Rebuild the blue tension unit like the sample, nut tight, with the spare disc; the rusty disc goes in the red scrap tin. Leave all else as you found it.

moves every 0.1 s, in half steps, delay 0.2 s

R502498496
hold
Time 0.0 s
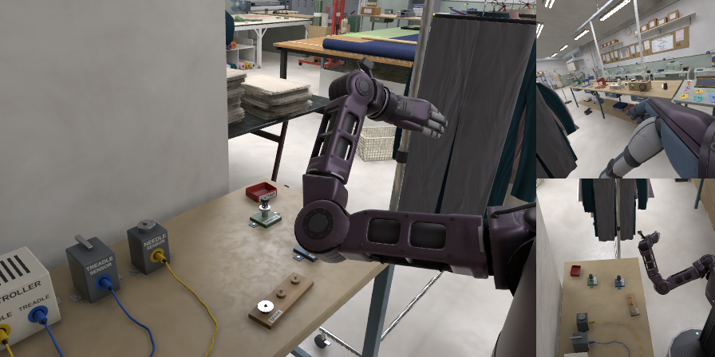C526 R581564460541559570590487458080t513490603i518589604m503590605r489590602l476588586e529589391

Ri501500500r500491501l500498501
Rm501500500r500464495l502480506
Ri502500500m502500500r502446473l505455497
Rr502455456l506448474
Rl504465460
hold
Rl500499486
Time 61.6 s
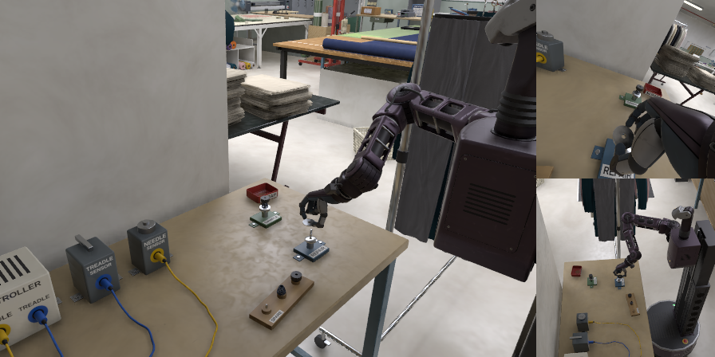C526 R532641482471594482449500586017t514518591i514558592m505537554r492536548l482534544e595570516

R500518502
hold
hold
hold
hold
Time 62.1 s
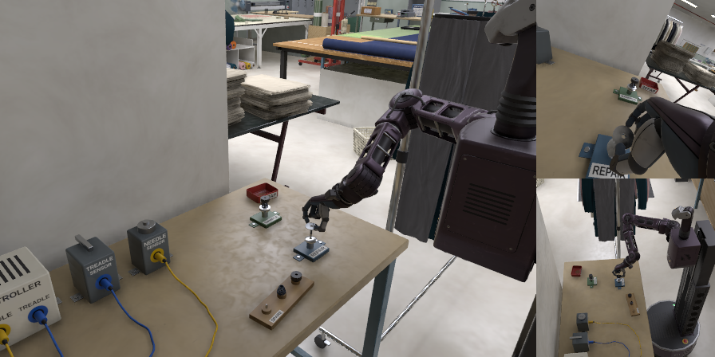C526 R534647485471594483451500587017t514518591i514558592m505537554r492536548l482534544e597574517

hold
R501500496
R501504496
R499508498
R499510498
R500510498
R500510498
R500510498t499503498i501495499
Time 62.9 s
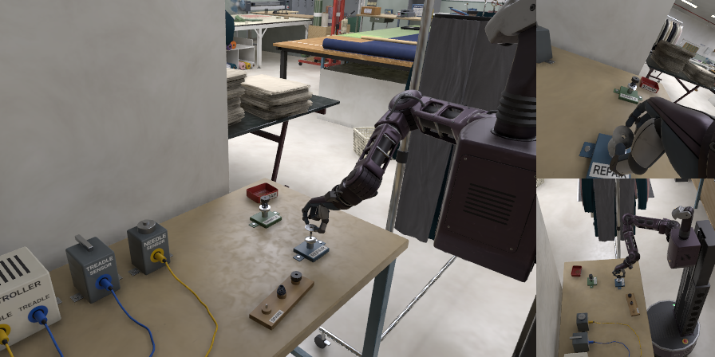C526 R533648485471594483451500587017t514518591i514558592m505537554r492536548l482534544e596575517

R501510496
R501510496
R499510498
R499510498
R500510498
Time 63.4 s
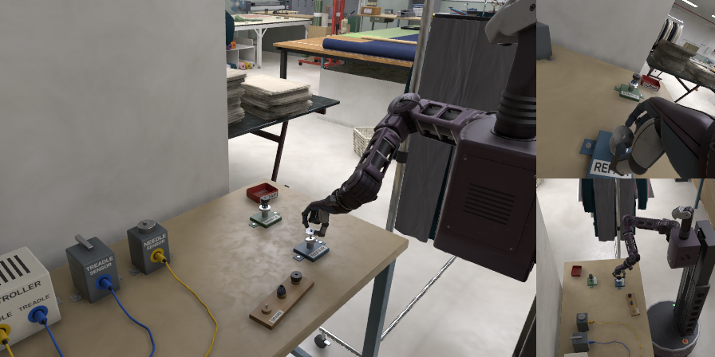C526 R534651485471594483451500587017t514518591i515559592m505537554r492536548l482534544e596577516

R500510498
R500510498
R500510498
R500510498
R499508498
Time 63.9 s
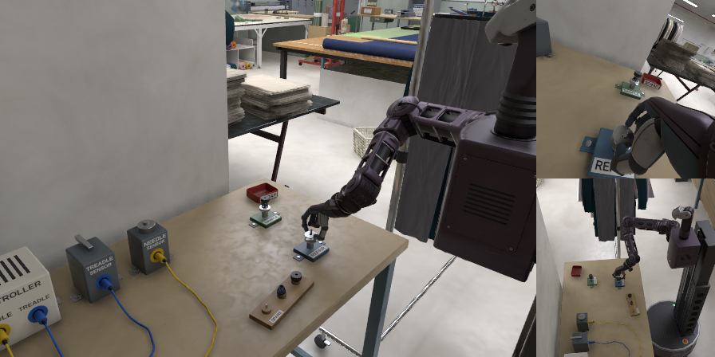C526 R534654485471594483451500587017t513518591i515559592m505537554r492536548l482534544e596580516

Re493498496
hold
R500498498
hold
hold
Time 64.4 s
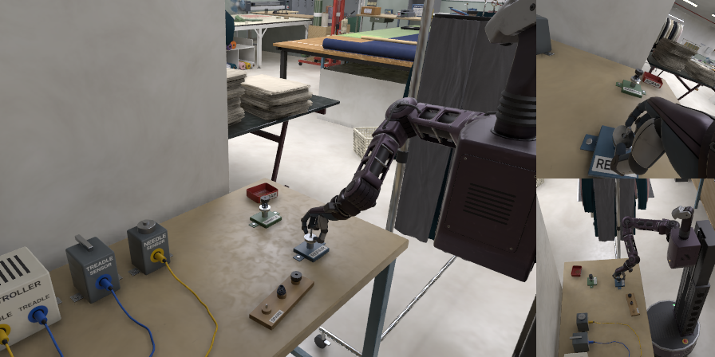C526 R533655485471594483451500587017t513518591i515559592m505537554r492536548l482534544e595580516

R500500498t500501499i500497499
R500502498t500499500i500499500
Rt500498500i500502500
Rt499495500i500505500
Rt499493500i499510499m500500502r500500501l500500501
R500496498t498495500m500499505l500500502
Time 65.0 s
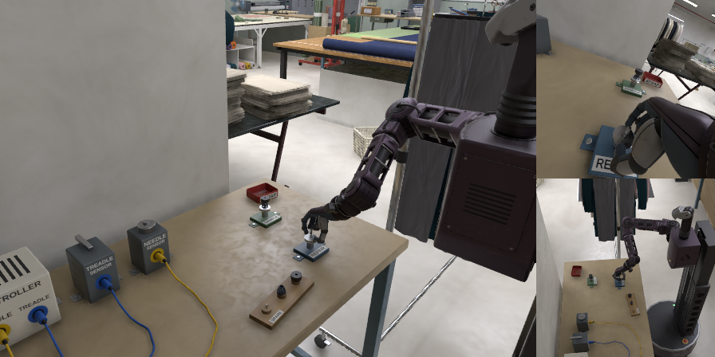C526 R534656485471594483451500587019t513517591i515559592m505537554r492536548l482534544e595580516

R500482498t500497500i499504499m500499506r500498503l500499503
R499462496m500500505r500498504
R498438491i499500500m500500503r500499503
R495426486502498500500m500500502l500500501
R491440479506486499500r500500502l501500501
